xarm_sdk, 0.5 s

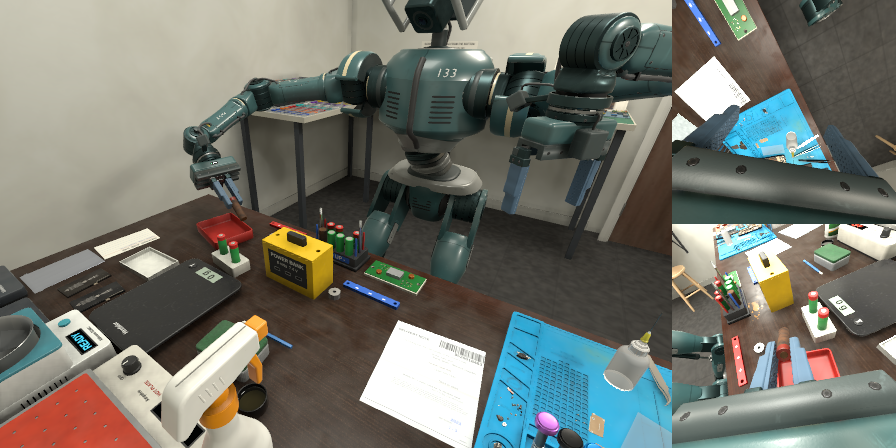R 499 -295 103, 20 82 -54, 97 -24 -1, 17. L 401 323 231, 0 -1 -100, -76 65 -1, 110. Base. Camera 950 316 436, -72 -49 -48, -57 82 0
right.set_servo_cartesian([499.0, -295.0, 103.1, -179.3, -57.4, 75.3])
right.set_gripper_position(128)
left.set_servo_cartesian([401.2, 323.1, 231.0, -179.6, -0.1, -130.8])
left.set_gripper_position(850)
base.move(0.0, 0.0, 0.0)

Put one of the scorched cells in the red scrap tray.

right.set_servo_cartesian([519.5, -356.5, 73.5, -179.5, -61.7, 74.6])
right.set_gripper_position(68)
left.set_servo_cartesian([401.2, 323.3, 231.0, -179.7, -0.1, -130.8])
base.move(0.1, 0.0, 0.0)
